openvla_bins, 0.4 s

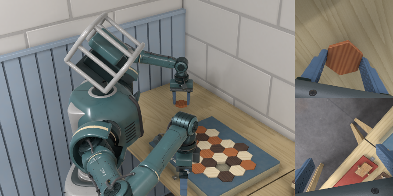R 117 253 1315, 4 86 51, 12 -51 85, 110. L 171 20 2101, 4 86 51, -99 -4 14, 57. Base. Camera 1153, -4 -86 -51

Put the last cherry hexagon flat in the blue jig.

128 128 128 128 128 128 255 147 153 60 130 173 154 110 128 128 128
